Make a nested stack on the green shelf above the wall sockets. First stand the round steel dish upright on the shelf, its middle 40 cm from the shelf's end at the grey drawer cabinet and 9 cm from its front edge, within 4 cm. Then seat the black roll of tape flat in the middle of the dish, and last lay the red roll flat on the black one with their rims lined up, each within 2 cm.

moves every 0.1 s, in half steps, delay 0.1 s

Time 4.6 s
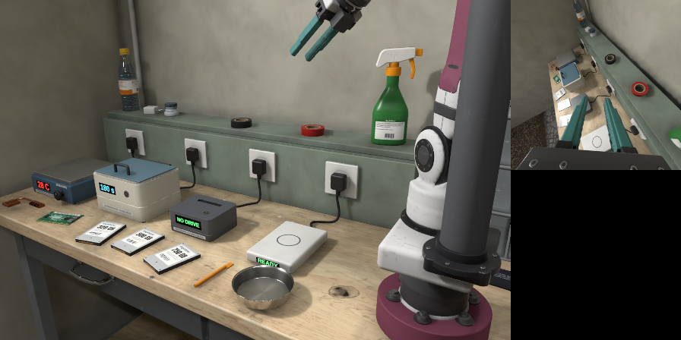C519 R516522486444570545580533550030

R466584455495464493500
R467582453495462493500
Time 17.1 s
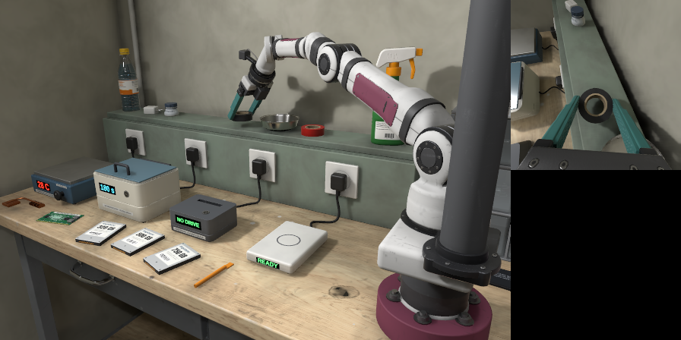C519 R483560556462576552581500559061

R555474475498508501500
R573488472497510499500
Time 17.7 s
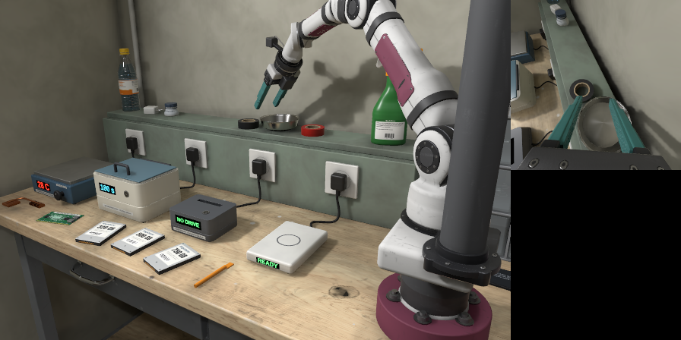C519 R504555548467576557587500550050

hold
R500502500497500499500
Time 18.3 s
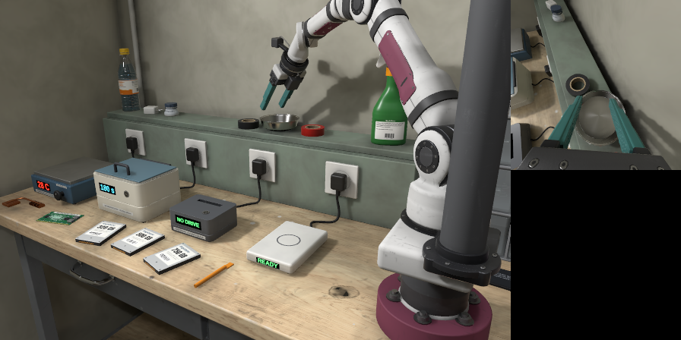C519 R504556547468577555586500551050

R466510511500476500500
R466510511501470502500
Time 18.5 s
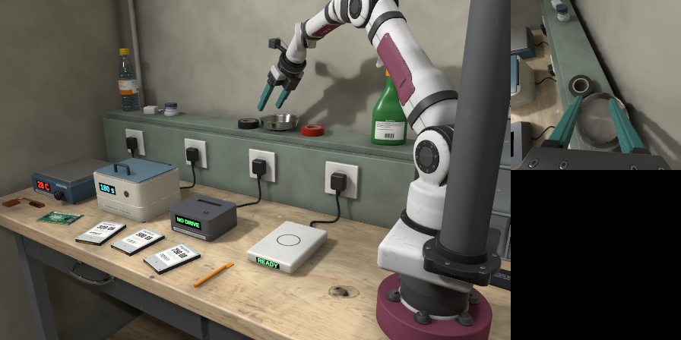C519 R500557549464577552582500557059

R466510511501468502500
R464510512500468500500
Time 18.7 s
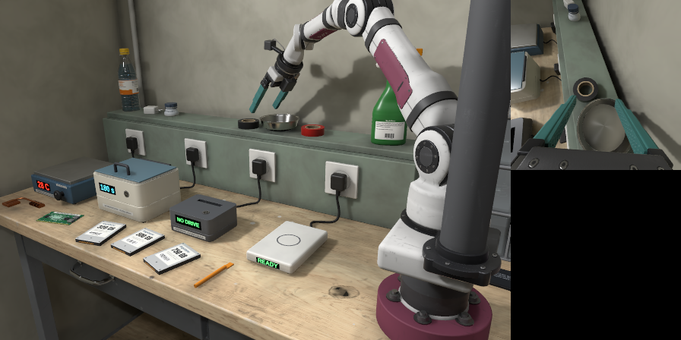C519 R497558550457577548575500566080

R465512514500468500500
R466516513501470502500
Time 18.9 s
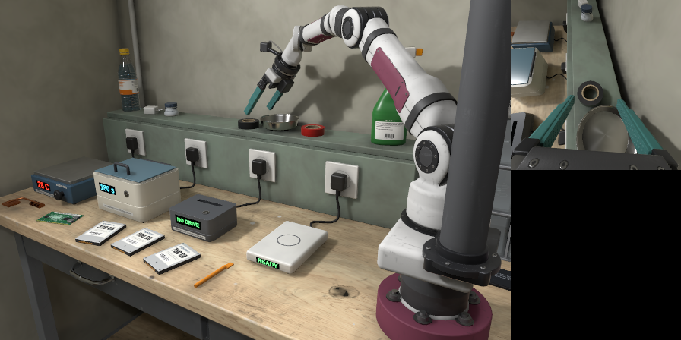C519 R493559551453577542566500575080

R473528513501480502500
R477538513501490502500
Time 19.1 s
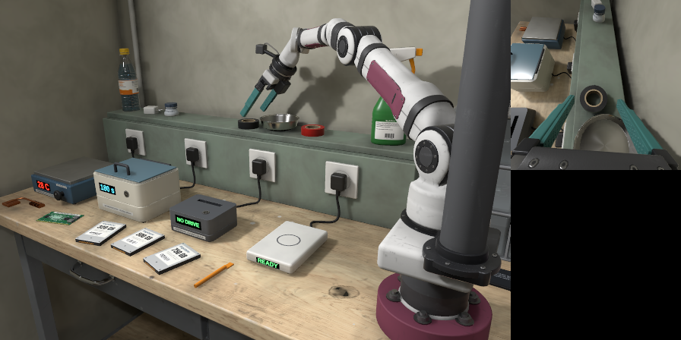C519 R489561552448577537558500581080

R483538511
R488530509
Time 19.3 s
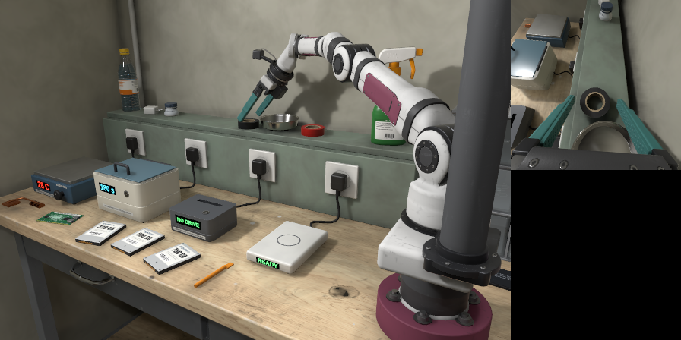C519 R487566553447577535556500583080

R494514507
hold
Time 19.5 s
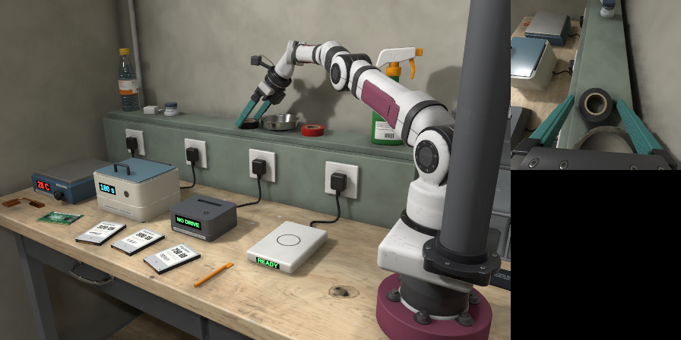C519 R486569554447577535556500583080

hold
R500500500500500500470
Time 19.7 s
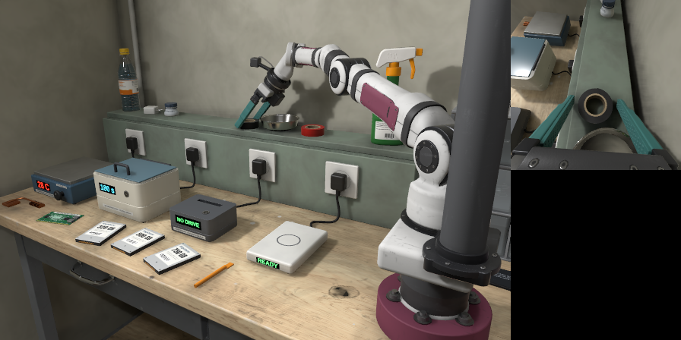C519 R486569554447577536556500583080

hold
hold
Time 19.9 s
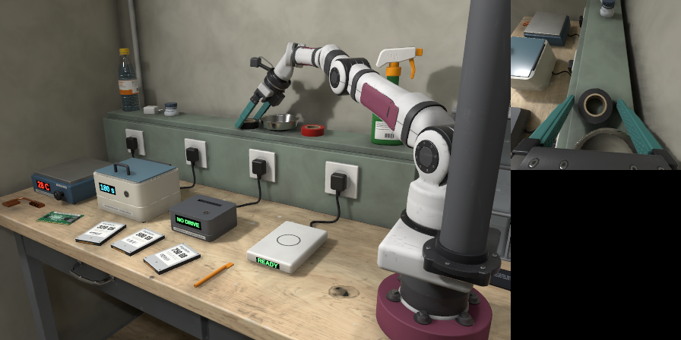C519 R486569554447577536556500583072

hold
hold
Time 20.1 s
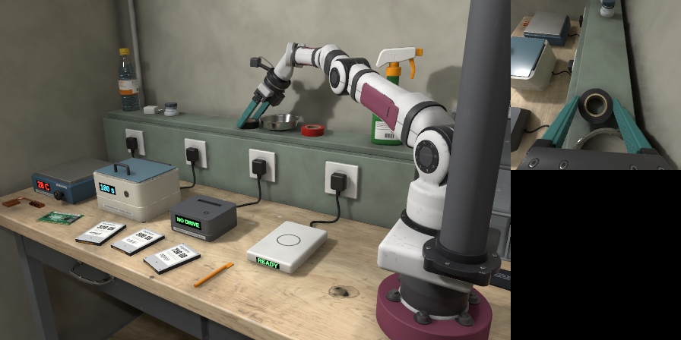C519 R486569554447577536556500583061

hold
R501480497
R503458492500502500500
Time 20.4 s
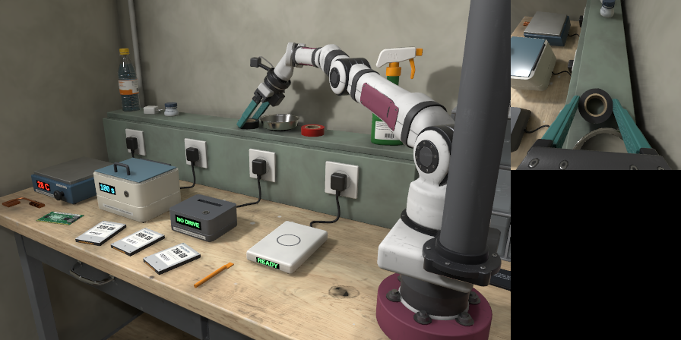C519 R486568554447577535556500583061

R508438488500508500500
R515428483500512500500
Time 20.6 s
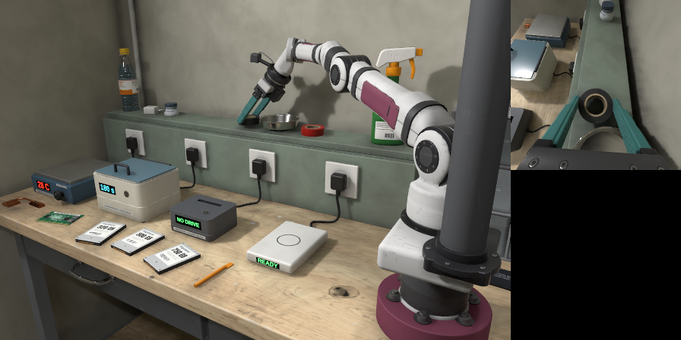C519 R486563553447577537557500582061

R529438480500514500500
R544456481500516500500
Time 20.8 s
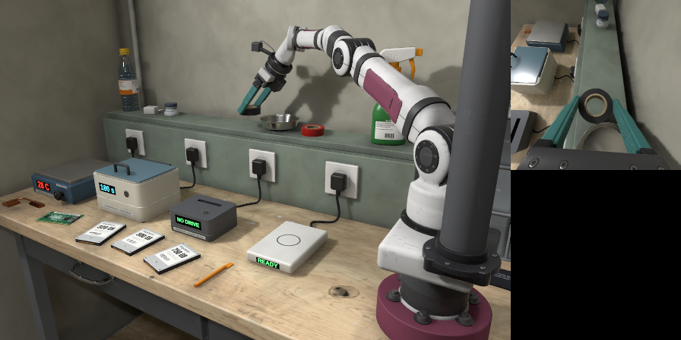C519 R489555551449576540561500579061

R562476483499518498500
R574494480499518498500
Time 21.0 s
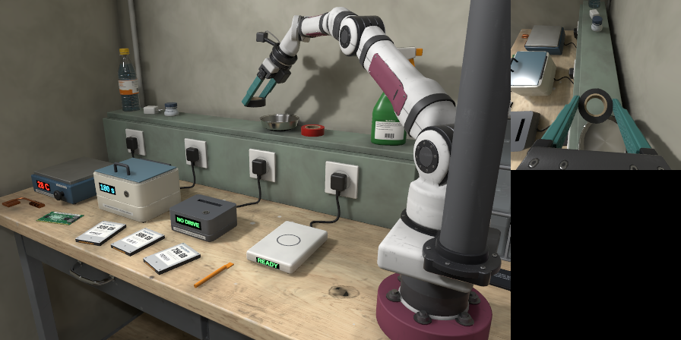C519 R494551549451576543566500575061

R568514482499516498500
R553528486497514499500
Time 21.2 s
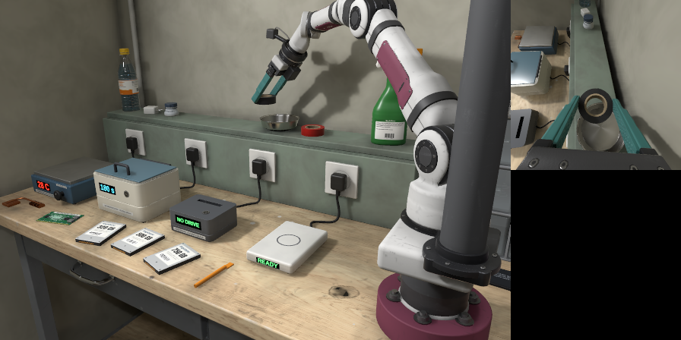C519 R502551547454576547571500570061

R531538492497510499500
R514538497
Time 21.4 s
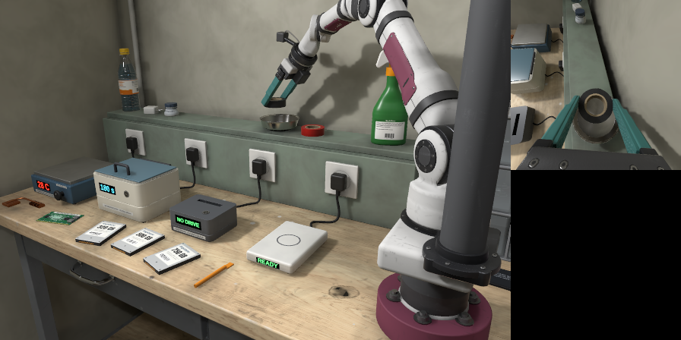C519 R507554546457576548575500567061

R504526499499502498500
hold
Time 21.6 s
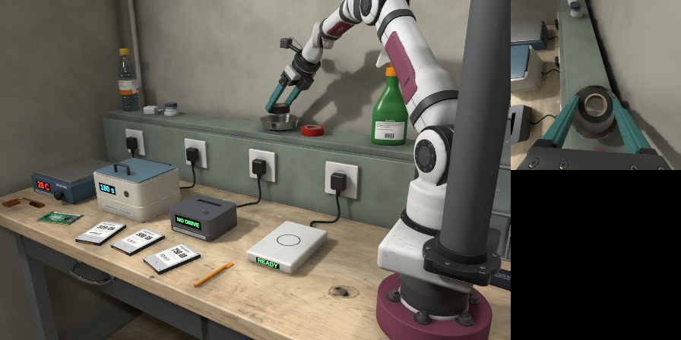C519 R508558546458577548575500566061

hold
hold
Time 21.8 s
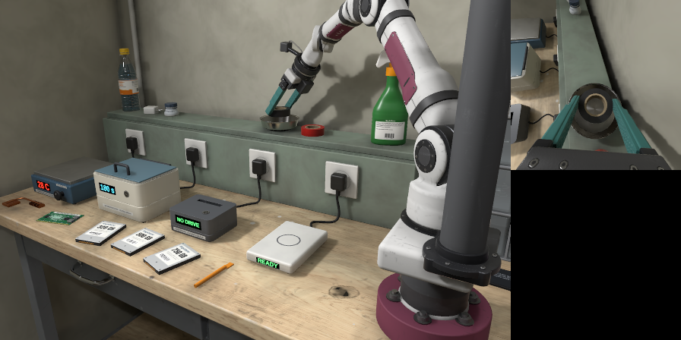C519 R508559546458577548575500566061

R500512500
R500524500
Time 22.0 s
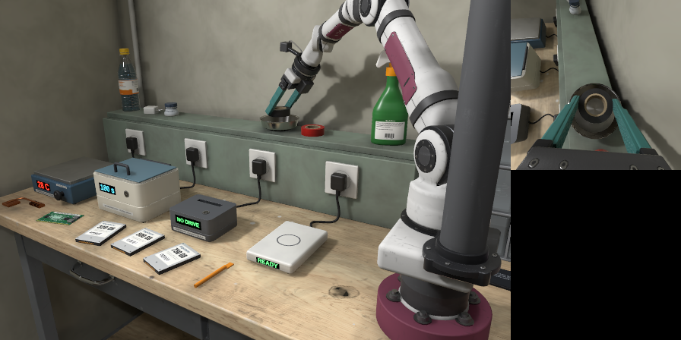C519 R508560546458577548575500566061

R500528500
R500526500
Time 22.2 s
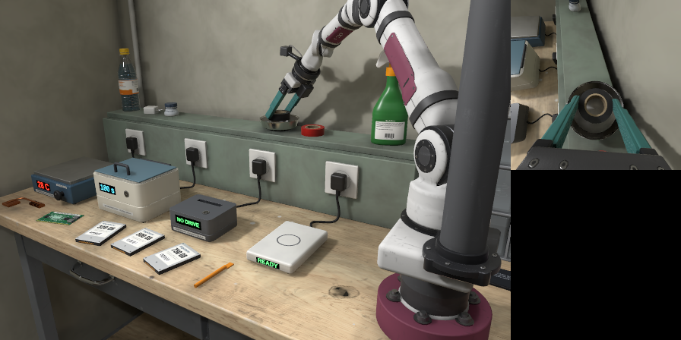C519 R508563546458577548575500566061

R500520500
R500514500
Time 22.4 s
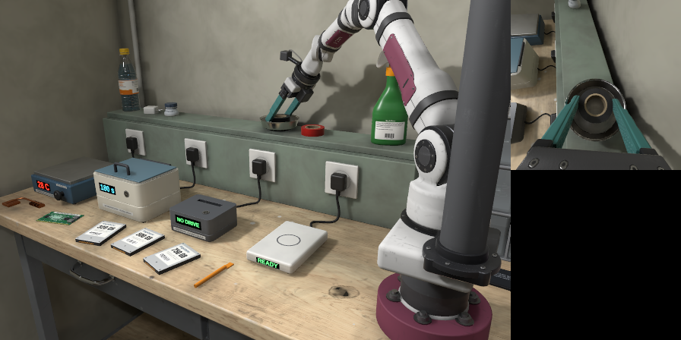C519 R508565546458577549575500566061

R500508500
hold
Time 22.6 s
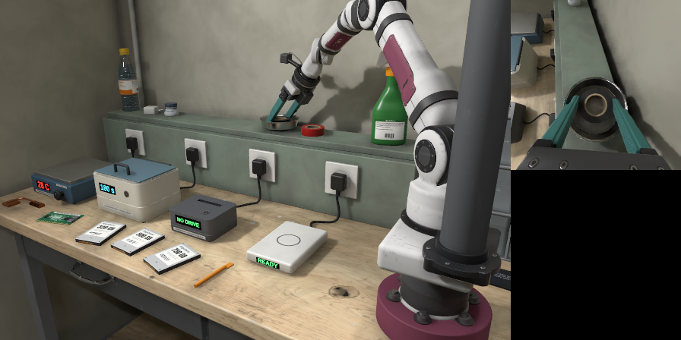C519 R508566546458577548575500566061

hold
R500502500500500500510
R500502500500500500507
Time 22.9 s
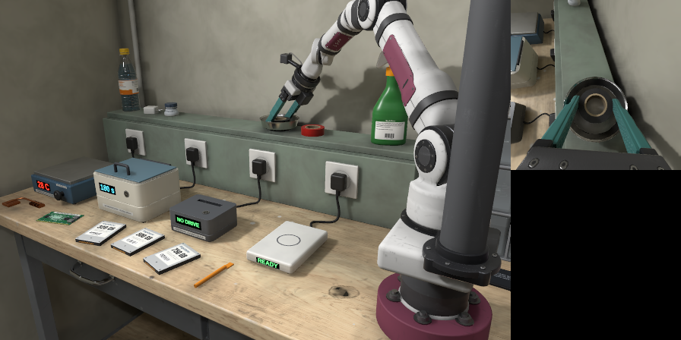C519 R508566546458577548575500566061

hold
hold
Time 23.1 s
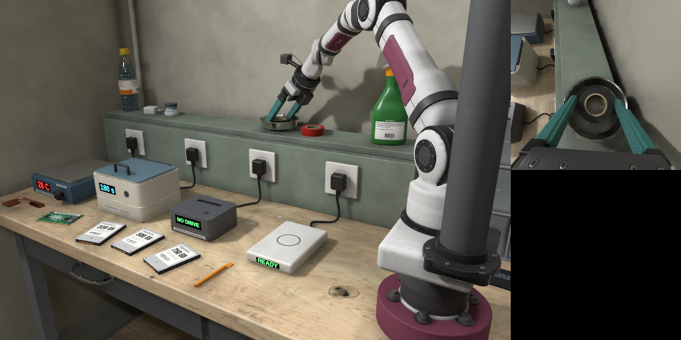C519 R508566546458577548576500566070

hold
hold
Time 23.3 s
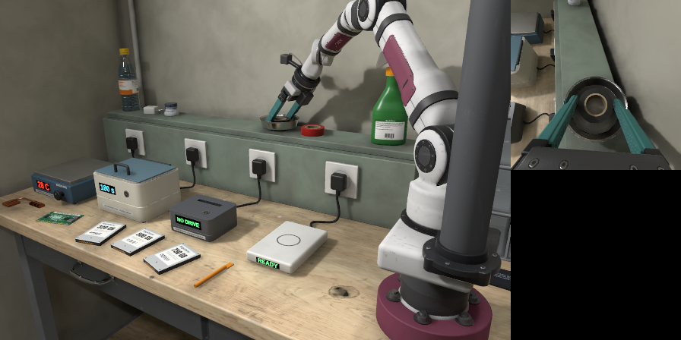C519 R508566546458577548575500566068

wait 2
R506482493
R512462487
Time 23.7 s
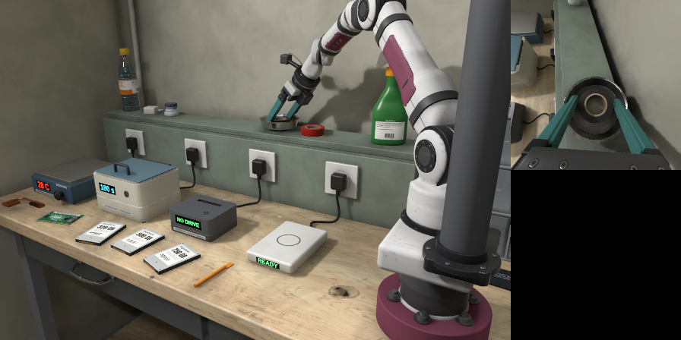C519 R509565546458577549576500566068

R522454479497502499500
R532456471497504497512
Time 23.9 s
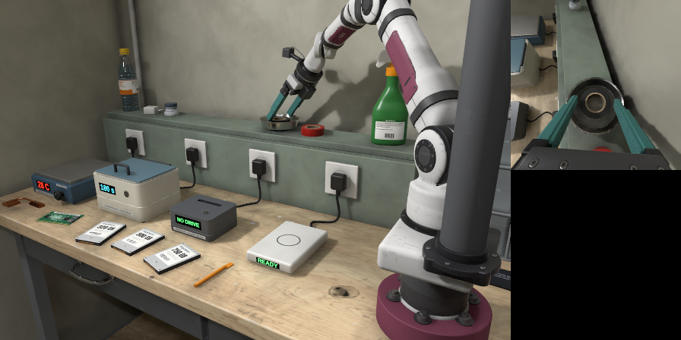C519 R511560543458577549576500565068

R546468459493510494500
R558484450488516492500
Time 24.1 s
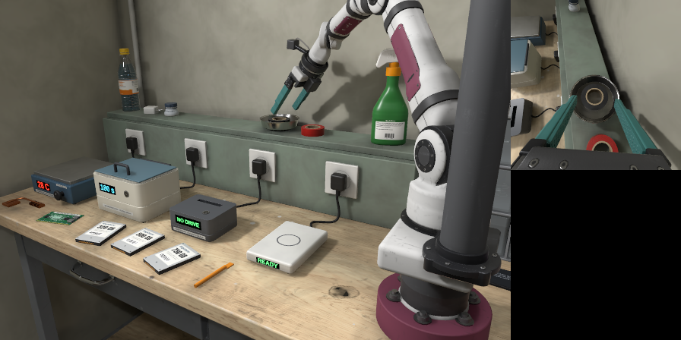C519 R516556539461578549578500562080

R565494445486520491500
R565500447486520491500
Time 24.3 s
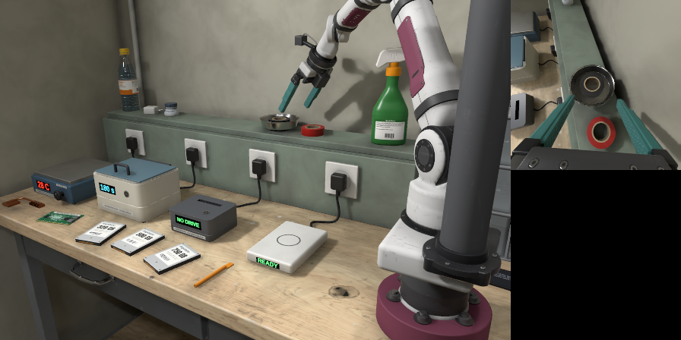C519 R523555533467582548582500557080

R554510458486516492500
R540520470489512494500
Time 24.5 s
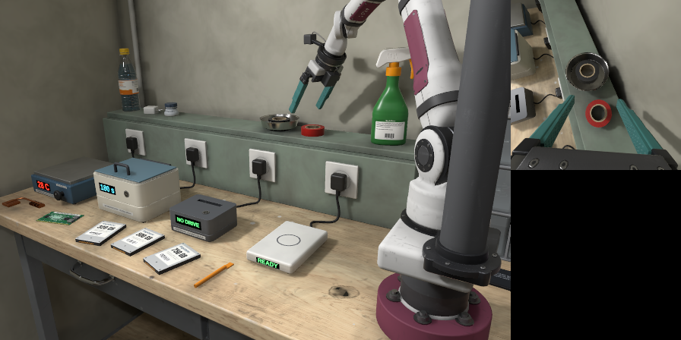C519 R529555529472584546586500551080

R523530487
R508534499495504498500
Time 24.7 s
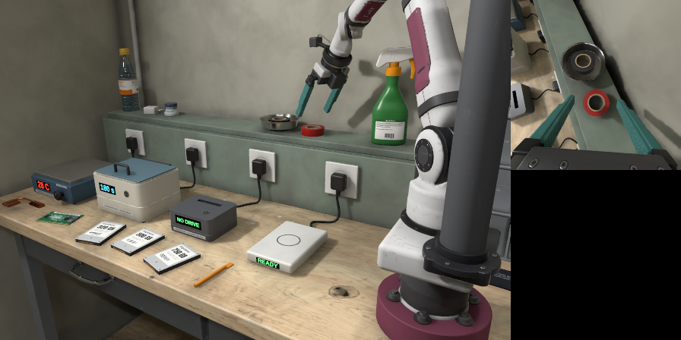C519 R532558527475586545587500549080

R501524502
hold
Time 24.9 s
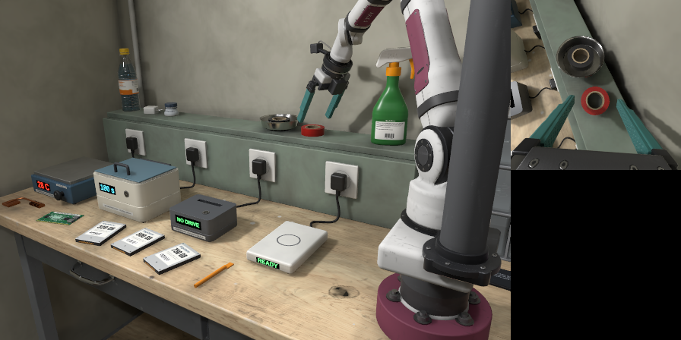C519 R532561527476587544588500548080

hold
hold
R497516503
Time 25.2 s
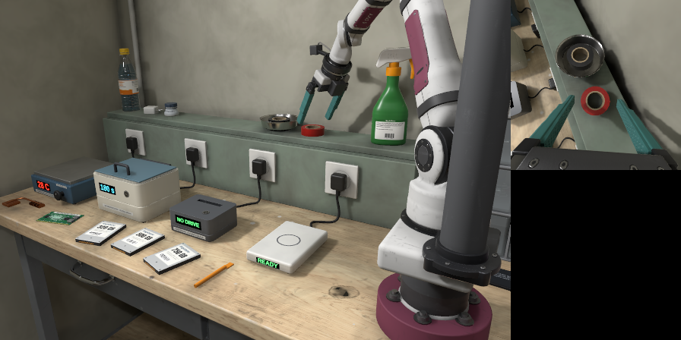C519 R532561527476587544588500548080

R495534508
R495536508
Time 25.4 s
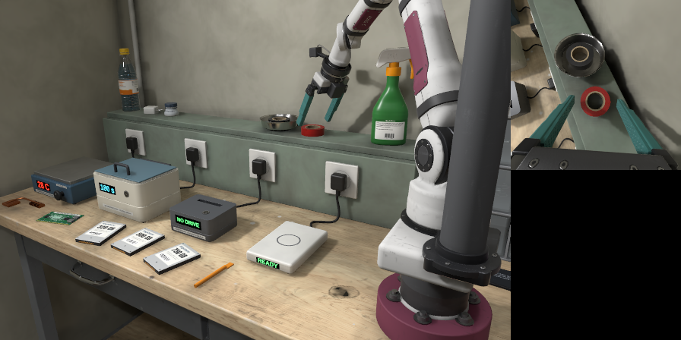C519 R531565528476587543588500548080

R496530506
R497516503
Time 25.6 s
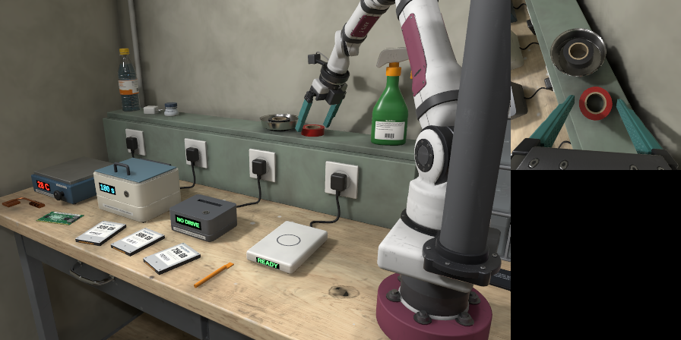C519 R531569529476587544588500548080

hold
hold
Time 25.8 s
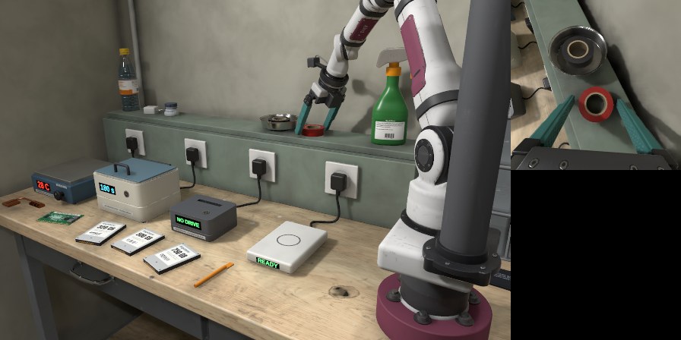C519 R530569529476587544588500548080

R500500500500500500470
hold
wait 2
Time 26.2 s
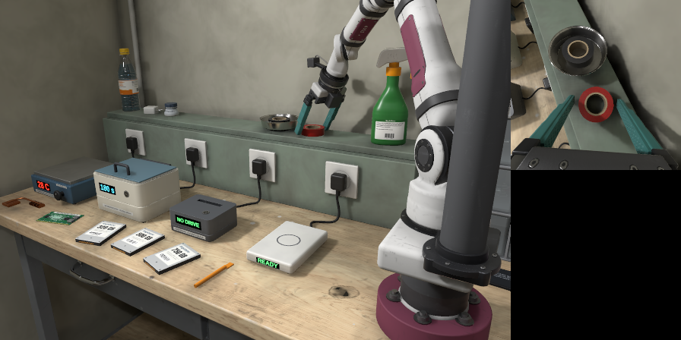C519 R530569529476587544588500548068

hold
hold
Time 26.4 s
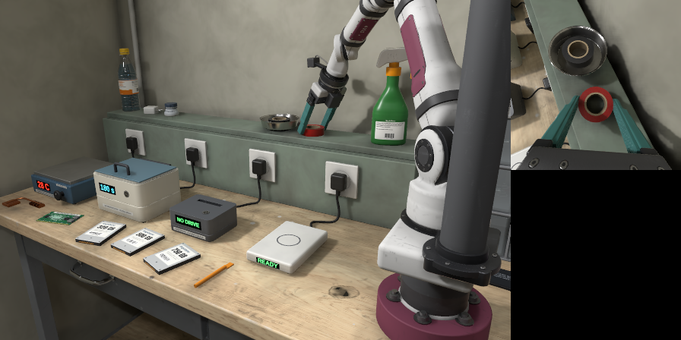C519 R530569529476587544588500548061

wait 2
R500480500
R500458500
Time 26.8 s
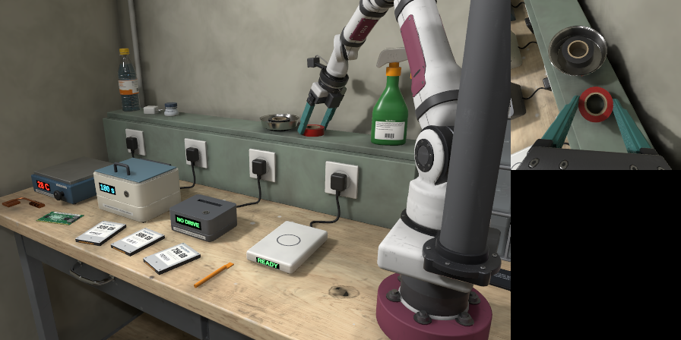C519 R530569529476587543588500548061

R495446504500498500500
R488442509
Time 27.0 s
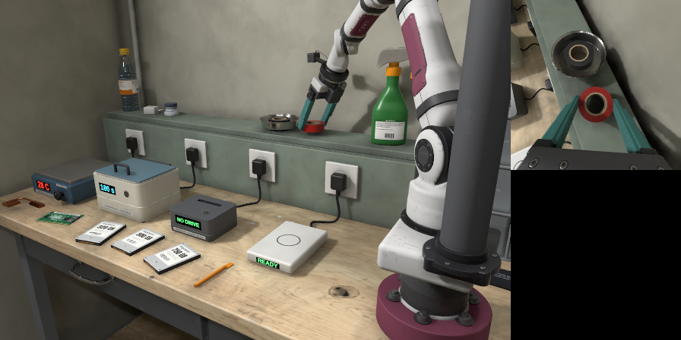C519 R530563529476587544588500548061

R475452518500498500500
R460466530500496500500
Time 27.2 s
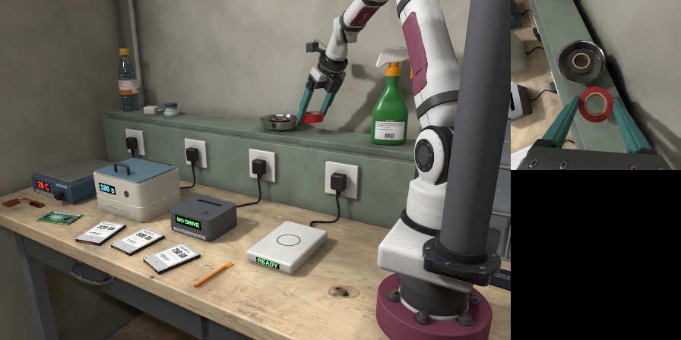C519 R529557530476587543587500549061

R444484545502496499500
R434496556503496501500
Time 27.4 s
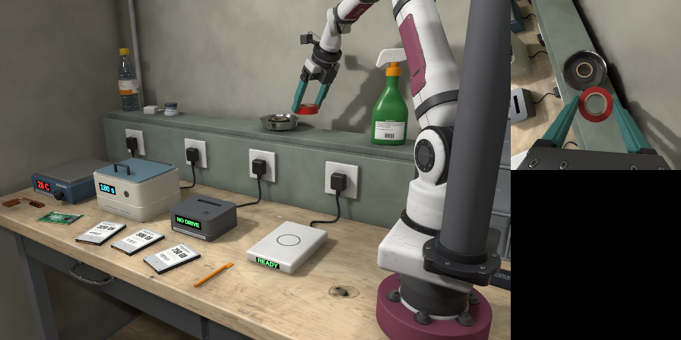C519 R524554534475587542586500550061

R435502553503494501500
R444506545
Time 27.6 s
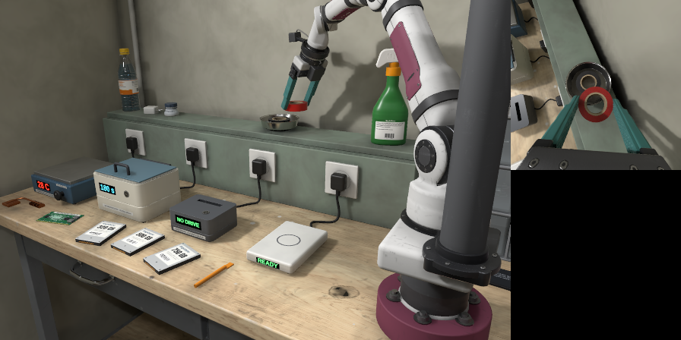C519 R516554540475587542586500552061

R463514531
R479520519
